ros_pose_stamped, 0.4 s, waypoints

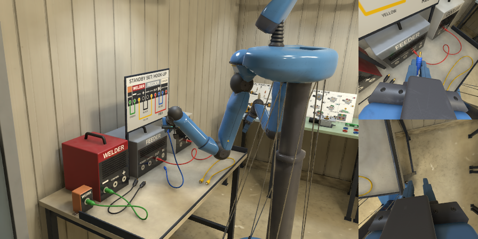R 407 -399 982, 33 9 -94, 26 -97 0, 26. L 428 379 1155, 65 -42 -63, -57 -82 -4, 13. Base. Camera -758 1526 1713, 66 -69 -29, -72 -70 3
right_pose: {position: {x: 0.4075, y: -0.3985, z: 0.9820}, orientation: {x: -0.976, y: -0.129, z: -0.174, w: 0.022}}
right_gripper: {position: 0.0265}
left_pose: {position: {x: 0.4283, y: 0.3791, z: 1.1548}, orientation: {x: 0.860, y: -0.277, z: 0.415, w: 0.109}}
left_gripper: {position: 0.0131}
base: {forward: 0.0000, left: 0.0000, turn_left: 0.000}

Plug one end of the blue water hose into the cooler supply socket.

right_pose: {position: {x: 0.4076, y: -0.3988, z: 0.9819}, orientation: {x: -0.976, y: -0.129, z: -0.174, w: 0.023}}
left_pose: {position: {x: 0.4833, y: 0.2950, z: 1.2119}, orientation: {x: 0.884, y: -0.168, z: 0.428, w: 0.082}}
left_gripper: {position: 0.0000}
base: {forward: 0.0000, left: -0.0001, turn_left: 0.000}
